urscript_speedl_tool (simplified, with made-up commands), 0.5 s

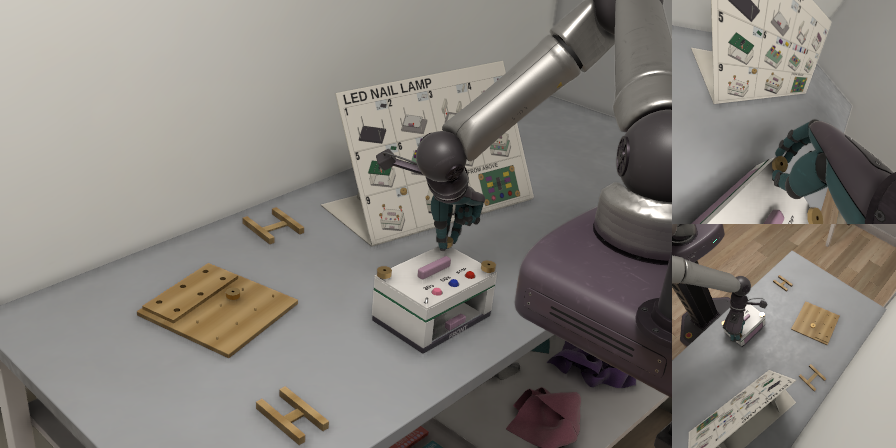R 218 781 1345, 2 100 0, 42 0 91, 17, tips 14 30 124, 24 63 125, 6 62 126, -10 43 56, -22 42 51. Base. Camera 891, 2 49 87, 100 -3 0

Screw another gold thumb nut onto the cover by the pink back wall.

speedl(in_tool([0.001, 0.002, 0.000, 0.01, 0.02, 1.82]), a=5)
rq_move(248)
set_thumb([0.000, 0.000, 0.000])
set_index([-0.001, -0.002, 0.000])
set_middle([0.000, 0.000, 0.000])
set_ring([0.000, 0.000, 0.000])
set_little([0.000, 0.000, 0.000])
set_base([0.000, 0.000, 0.000])
